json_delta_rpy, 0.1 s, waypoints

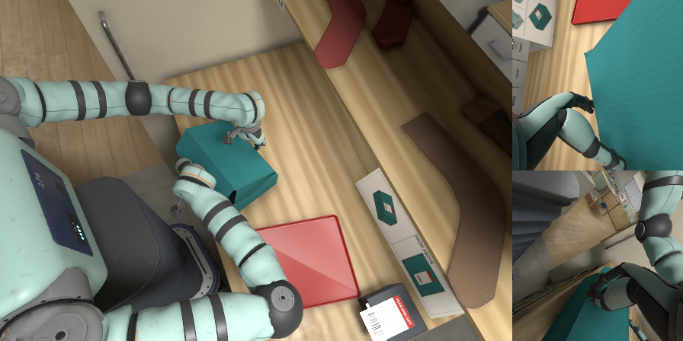R 320 39 133, 21 3 -98, -8 100 1, 0, tips 11 41 102, 20 40 103, 2 41 105. L 502 79 98, -27 51 -82, -62 56 55, 81, tips 13 11 103, 18 -89 104, 3 -89 105. Base. Camera 281 -315 912, 23 33 -92, 85 -53 2

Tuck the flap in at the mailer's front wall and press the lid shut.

{"right": {"position": {"x": 6.0, "y": 0.6, "z": -4.8}, "rotation": {"roll": 0.0, "pitch": -0.6, "yaw": 0.0}, "thumb": {"thumb_x": -2.4, "thumb_y": -2.4, "thumb_z": 1.5}, "index": {"index_x": -0.7, "index_y": -0.7, "index_z": -0.7}, "middle": {"middle_x": -0.3, "middle_y": 1.6, "middle_z": 0.6}}, "left": {"position": {"x": 0.2, "y": 0.0, "z": -0.3}, "thumb": {"thumb_x": 0.1, "thumb_y": 0.1, "thumb_z": 0.0}, "index": {"index_x": 0.2, "index_y": -0.4, "index_z": -0.4}, "middle": {"middle_x": 0.1, "middle_y": -0.2, "middle_z": 0.0}}, "base": {"forward": 0.0, "left": -0.2, "turn_left": -0.1}}
